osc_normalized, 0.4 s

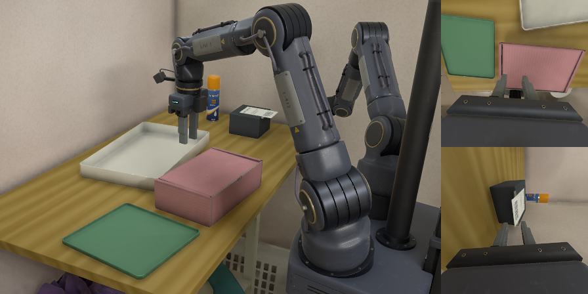R 530 -571 941, 94 -3 -34, 34 5 94, 27. L 505 82 1045, 0 0 -100, 3 -100 0, 33. Base. Camera -207 1039 1504, 50 -78 -38, -83 -55 4

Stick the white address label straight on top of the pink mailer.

[0.163, 0.032, -0.074, 0.000, 0.000, 0.000, 0.50, 0.000, 0.000, 0.000, 0.000, 0.000, 0.000, 0.40, 0.000, 0.000, 0.000]
